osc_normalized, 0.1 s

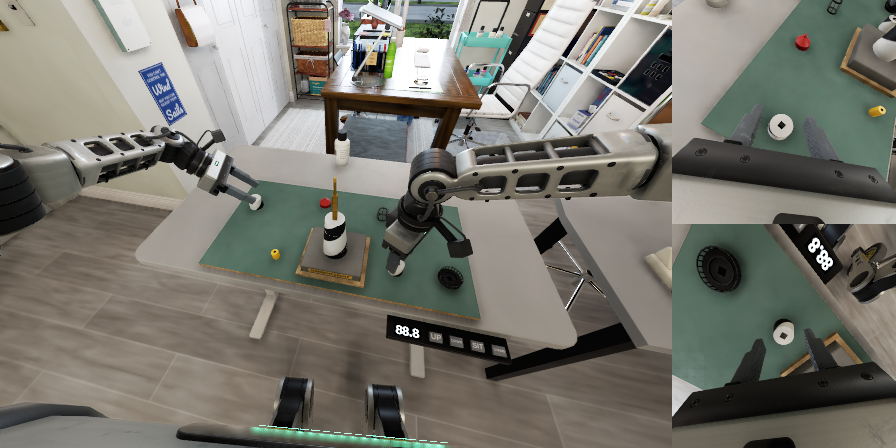R 384 -113 66, 0 0 -100, -77 64 0, 55. L 573 267 65, 13 -70 -71, -98 -18 0, 58. Base. Head 4 49. Camera 118 5 470, 65 4 -75, 7 -100 0

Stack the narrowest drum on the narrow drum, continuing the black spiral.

[0.000, 0.000, 0.000, 0.000, 0.000, 0.000, 0.01, -0.001, 0.003, -0.050, 0.000, 0.000, 0.000, 0.02, 0.000, 0.000, 0.000, 0.000, 0.000]
